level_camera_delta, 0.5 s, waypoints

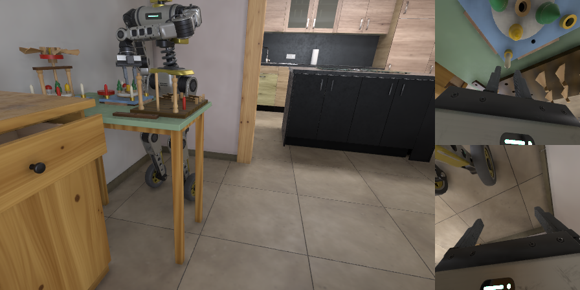R -505 562 1857, 7 100 4, -91 5 41, 110. L -413 140 1179, 11 98 -18, 85 0 53, 28. Base. Camera 1032, 1 36 93, 100 -4 0

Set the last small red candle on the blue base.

R500500500 L665496413500500500503
